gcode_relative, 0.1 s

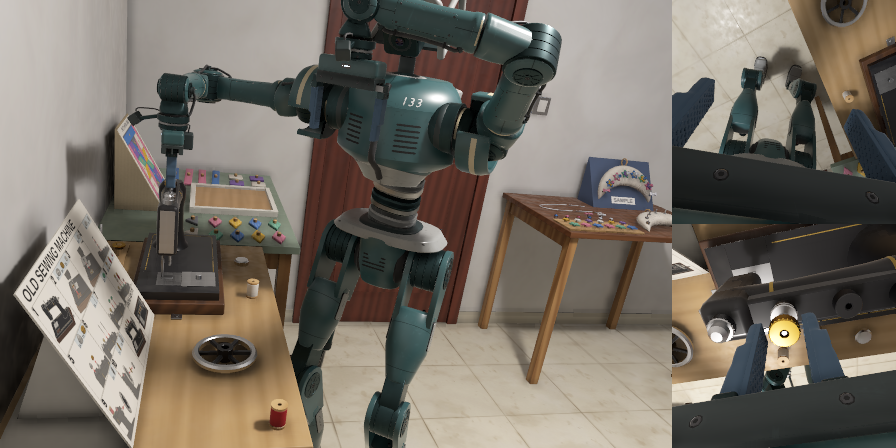R 354 -407 274, 0 -1 -100, -74 -68 0, 31. L 414 44 486, 0 0 -100, 0 -100 0, 110. Base. Camera 1323 478 641, -86 -40 -32, -46 88 13

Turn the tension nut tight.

T1 G91 G1 X-0.4 Y0.6 Z0.0 A0.0 B0.0 C11.2 S30.6
